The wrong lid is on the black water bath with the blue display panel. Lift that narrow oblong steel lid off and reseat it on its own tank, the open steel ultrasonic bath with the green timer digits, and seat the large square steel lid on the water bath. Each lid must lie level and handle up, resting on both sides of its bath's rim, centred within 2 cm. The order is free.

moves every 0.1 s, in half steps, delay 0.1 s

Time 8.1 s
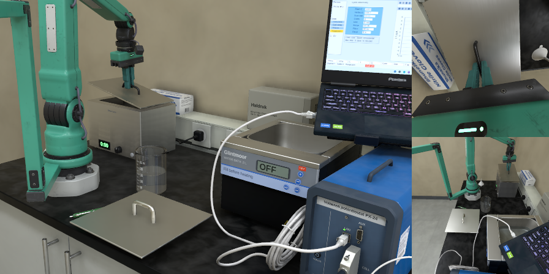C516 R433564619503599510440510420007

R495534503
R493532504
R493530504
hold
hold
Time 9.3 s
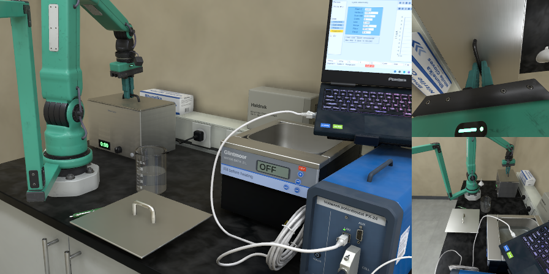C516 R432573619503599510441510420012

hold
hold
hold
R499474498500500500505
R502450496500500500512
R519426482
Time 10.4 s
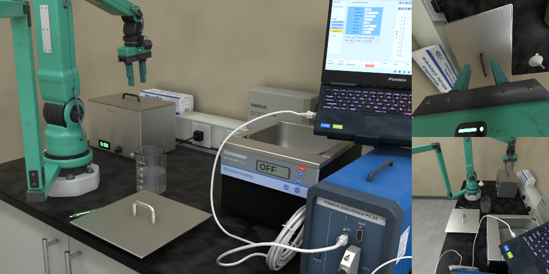C516 R443558609505599510441511420045

R601502399497500495503
R598504394497500495500
R592506389497502495500
R586510383497502495500
R577512377497500495500
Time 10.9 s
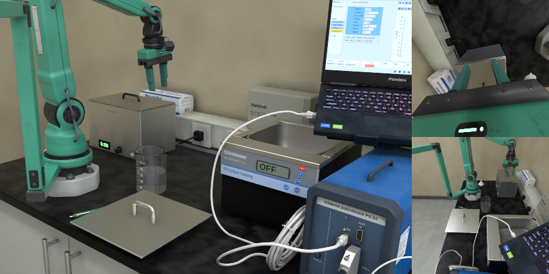C516 R463559588509599508441512420048

R570516374496500493500
R563518370
R555522365495500496503
R547524361495500496500
R540526361493500497500
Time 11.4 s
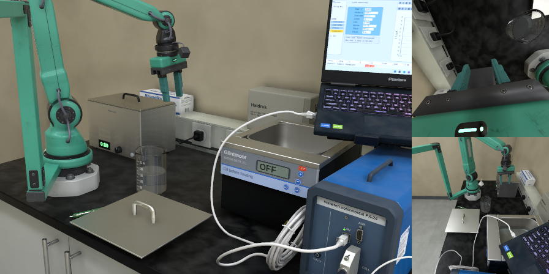C516 R476562562512599505441511420051

R532528359493500497500
R522532359493500497500
R509536357493500497500
R494538357493500497500
R479540360492502498503
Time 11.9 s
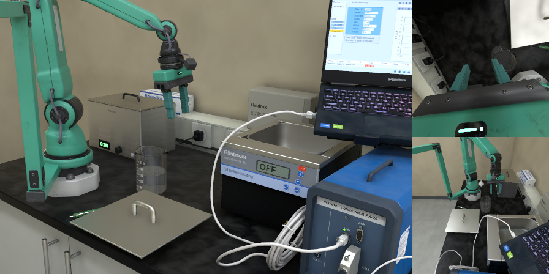C516 R481568534514599500441508420051

R467542363492502498500
R452546369493500500500
R441548374491500501500
R428548380491500501500
R422548386491500501500
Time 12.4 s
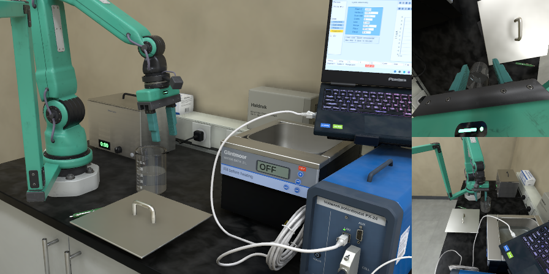C516 R473577508514599494441504420054

R416548390492502503500
R417548396492502503500
R427540412493500504500
R443532432495500503500
R464520457
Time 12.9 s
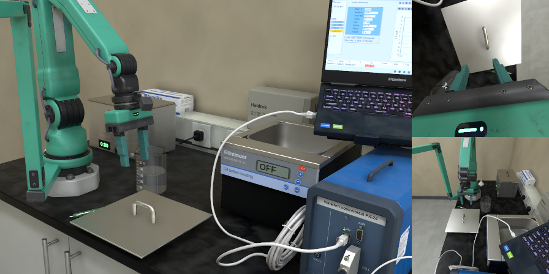C516 R458586487513599489440499420054

hold
R491504489
hold
hold
hold
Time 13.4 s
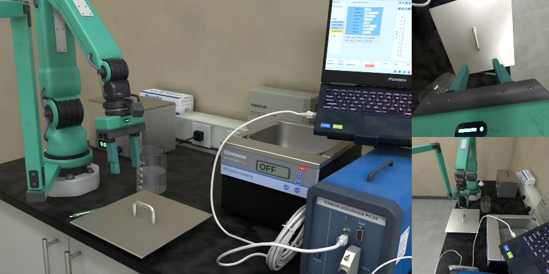C516 R454588483512599488440498420054

R507518493
R517538486
R529564478
R536580474
R536588474499500498500
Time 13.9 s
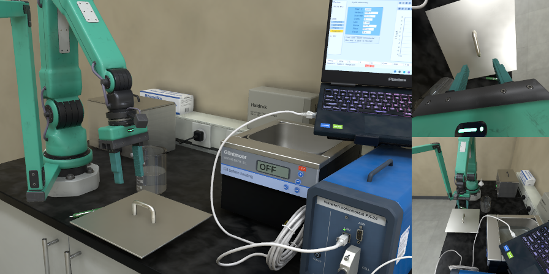C516 R458597480512599488440498420054

R531584477
R525570483
R518552488
R510530493
R505514497
